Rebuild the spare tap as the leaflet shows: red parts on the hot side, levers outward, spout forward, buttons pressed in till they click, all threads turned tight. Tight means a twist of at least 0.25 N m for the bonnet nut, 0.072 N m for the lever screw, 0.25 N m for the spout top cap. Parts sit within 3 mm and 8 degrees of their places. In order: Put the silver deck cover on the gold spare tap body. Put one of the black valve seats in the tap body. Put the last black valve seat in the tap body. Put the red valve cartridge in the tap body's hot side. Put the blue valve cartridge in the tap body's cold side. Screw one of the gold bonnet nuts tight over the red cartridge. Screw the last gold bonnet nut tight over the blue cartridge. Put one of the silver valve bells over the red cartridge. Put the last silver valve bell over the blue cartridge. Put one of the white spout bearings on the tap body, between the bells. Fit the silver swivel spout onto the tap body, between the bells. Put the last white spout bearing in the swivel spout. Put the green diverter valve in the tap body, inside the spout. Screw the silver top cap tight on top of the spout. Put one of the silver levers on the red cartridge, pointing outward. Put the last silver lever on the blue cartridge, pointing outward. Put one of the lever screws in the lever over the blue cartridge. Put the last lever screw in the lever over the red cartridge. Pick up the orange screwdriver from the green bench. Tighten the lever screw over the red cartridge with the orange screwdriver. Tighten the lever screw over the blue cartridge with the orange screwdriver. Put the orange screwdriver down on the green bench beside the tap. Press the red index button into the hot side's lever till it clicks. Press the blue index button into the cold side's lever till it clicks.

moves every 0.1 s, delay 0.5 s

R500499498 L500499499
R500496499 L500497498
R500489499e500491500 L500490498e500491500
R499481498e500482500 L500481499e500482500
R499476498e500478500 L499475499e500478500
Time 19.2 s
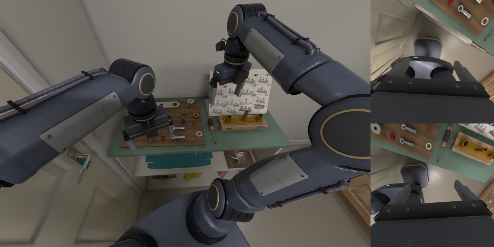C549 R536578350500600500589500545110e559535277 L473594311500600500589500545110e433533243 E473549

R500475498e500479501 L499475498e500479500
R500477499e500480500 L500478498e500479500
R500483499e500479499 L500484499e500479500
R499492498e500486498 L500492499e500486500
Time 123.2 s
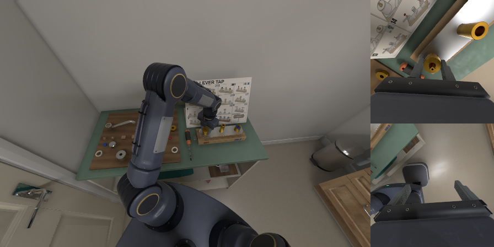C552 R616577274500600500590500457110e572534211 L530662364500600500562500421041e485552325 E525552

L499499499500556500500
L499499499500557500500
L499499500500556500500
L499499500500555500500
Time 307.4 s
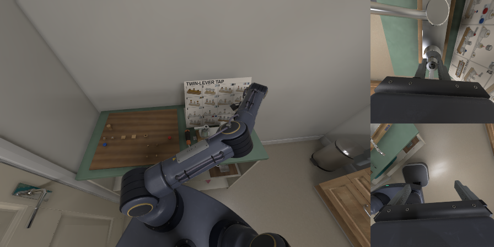C552 R616577274500600500590500457110e572534211 L579653369500600500490500600026e536588304 E525552

L496501500
L494500501
L495500502
L497500503
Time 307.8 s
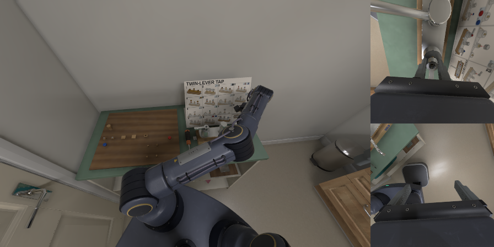C552 R616577274500600500590500457110e572534211 L580654369493600506490493599026e538590302 E525552

hold
L496500500
L496500501
L497500501
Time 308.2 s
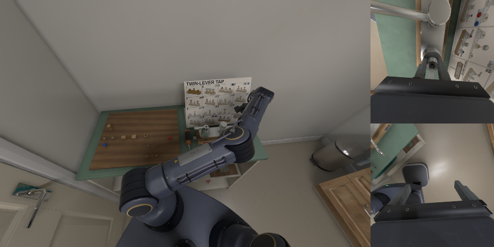C552 R616577274500600500590500457110e572534211 L579654369490599508490491599026e538591301 E525552

L497500501498500497500
L498500500496500494500
L498499500495499493500
L499499499495499494500
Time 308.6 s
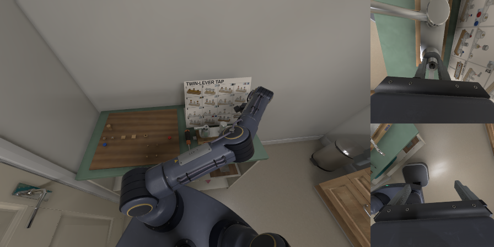C552 R616577274500600500590500457110e571534211 L579655369491599508490491599026e538591301 E525552

hold
hold
hold
L499500499
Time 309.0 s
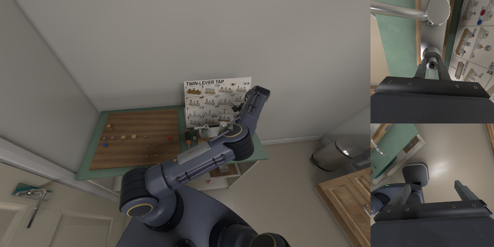C552 R616577274500600500590500457110e572534211 L579655369496600504490496599026e537589302 E525552

L498503499
L498505500
L498504500
hold
hold
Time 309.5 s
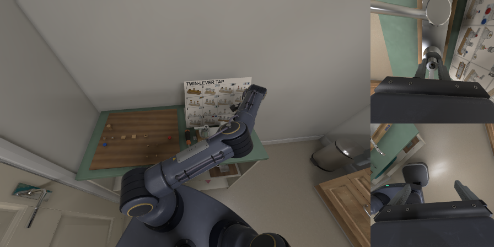C552 R616577274500600500590500457110e572534211 L579655369500600500489500599026e536588303 E525552

hold
L498499499500500500512
hold
hold
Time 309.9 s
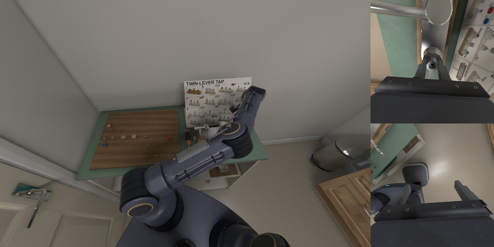C552 R616577274500600500590500457110e572534211 L579657369500600500489500599026e537589303 E525552

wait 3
L499495500e501502501
L499487500e499499501
L496478499500501500500e497492499
L489473498500502500500
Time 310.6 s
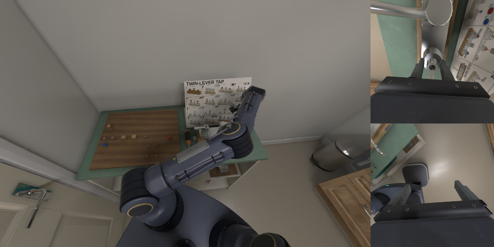C552 R616577274500600500590500457110e572534211 L579657369500600500489500599038e537589303 E525552

L476475498500503500500
L459482498500503500500
L447490497500504500486
L444497496500505500500e493476483
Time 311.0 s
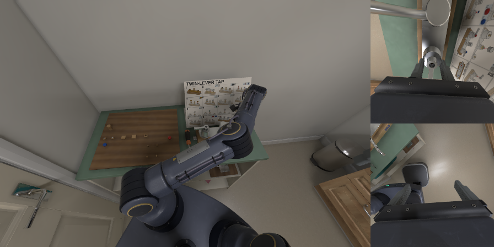C552 R616577274500600500590500457110e572533211 L579653369500600500489500599038e537588303 E525552

L443501496500506500500e493481487
L443503497500506500500e491482492
L443503497500506501500e489482497
L441503497500507501500e488482500
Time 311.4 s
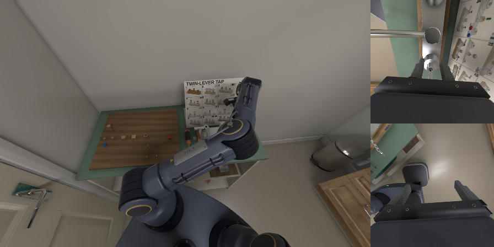C552 R616577274500600500590500457110e572534211 L566644369500600500494500600038e534579298 E525552

L442503497500507501500e487483503
L443503497500507500500e485484506
L444504496500507500500
L442504496500507501500
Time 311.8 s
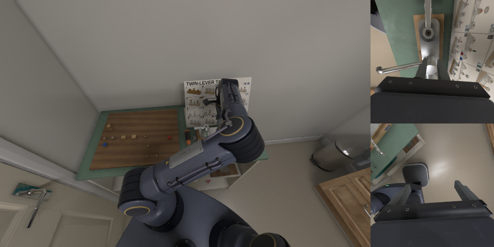C552 R616577274500600500590500457110e572534211 L542645367501600500502500600024e531569292 E525552

L442503497500507501500
L443503497500508500500
L443504496500508500500e478488517
L442504496500508501500
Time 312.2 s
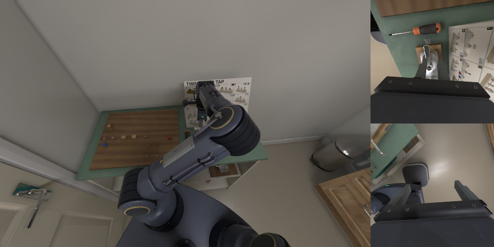C552 R616577274500600500590500457110e572534211 L518647366501600500513500599024e525561293 E525552

L444503497500507501500
L442503497500507500500
L443504497500508500500
L444504496500508501500
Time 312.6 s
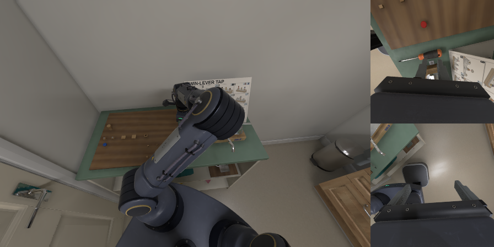C552 R616577274500600500590500457110e572534211 L493649365501600500524499597024e515553298 E525552

L444503496500508501500e469496520
L444503496500507500500
L443504497500507500500
L444504497500507501500
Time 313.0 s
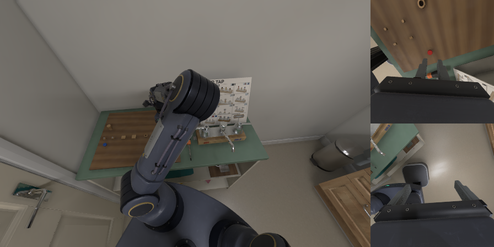C552 R616577274500600500590500457110e572534211 L472650364501600500534500594024e503548307 E525552

L443503496500507501500
L445503496500507500500
L444503496501507500500e464508516
L444503496501507501500
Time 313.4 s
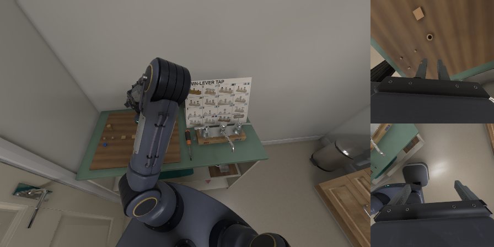C552 R616577274500600500590500457110e572534211 L448652363501600500545500590024e488546316 E525552

L443503496500506501500
L443503497500506500500
L444505496500506500500
L445507496500505501500
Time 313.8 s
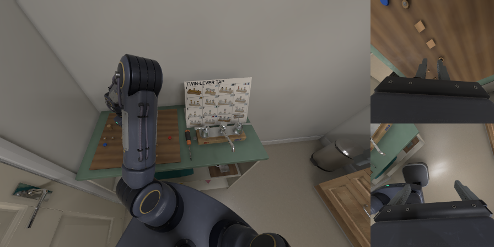C552 R616577274500600500590500457110e572534211 L424654362501600500554500584024e471547323 E525552

L447512496501505501500e466526515
L453518497501504500500
L467522497501503500500
L483523498
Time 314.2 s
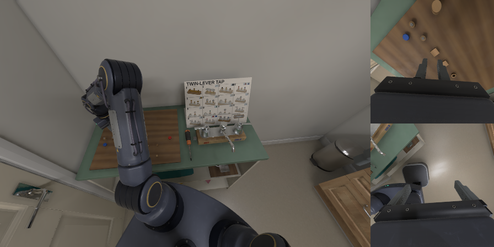C552 R616577274500600500590500457110e572534211 L399656361501600500562500578024e455552330 E525552

L496516499500501501500
L500509499
hold
hold
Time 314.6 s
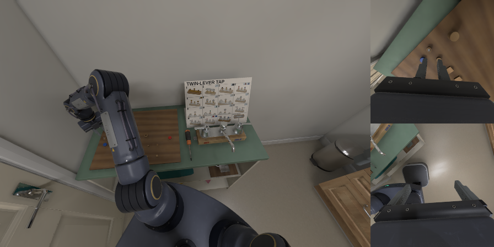C552 R616577274500600500590500457110e573534211 L375662359501600500568500573024e440563336 E525552

hold
hold
hold
L502499498
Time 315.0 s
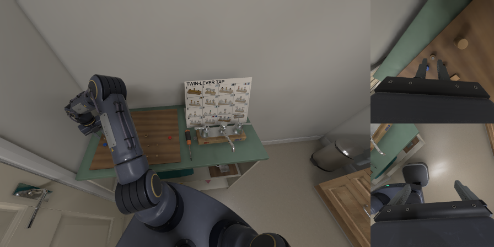C552 R616577274500600500590500457110e573534211 L373669359500600500569500572024e435568338 E525552

hold
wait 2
L500503500
L500507500501500500500
L500511500
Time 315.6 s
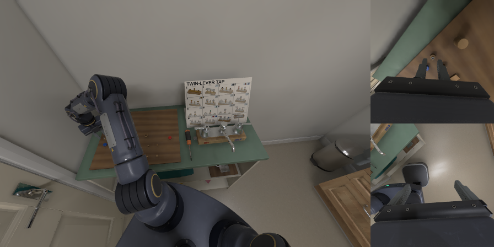C552 R616577274500600500590500457110e573534211 L373669359500600500569500572024e436568338 E525552

L500512500
L500510500
L500507499
hold
L500501499
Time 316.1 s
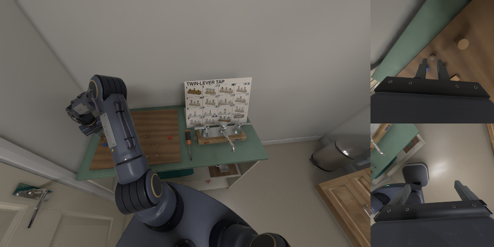C552 R616577274500600500590500457110e573534211 L373670359500600500569500572024e435569339 E525552

L500499499500500500476
hold
hold
hold
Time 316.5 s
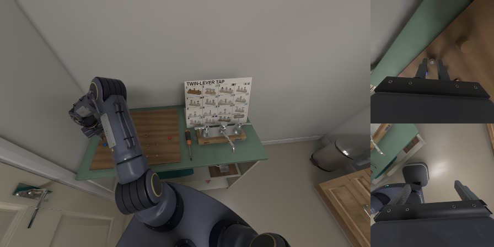C552 R616577274500600500590500457110e573534211 L373675360500600500569500572024e434571340 E525552

hold
hold
hold
hold
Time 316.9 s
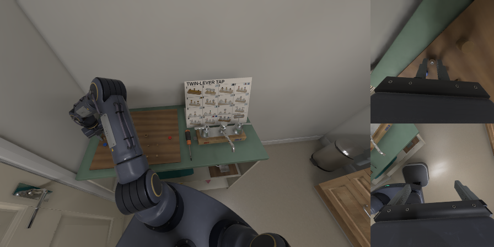C552 R616577274500600500590500457110e573534211 L373675360500600500569500572016e434572340 E525552

L500493499
L502486499
L513482500500501500500
L526482500500502500500
L540484502500503500500e529477493
L549487503500504500500e534477492
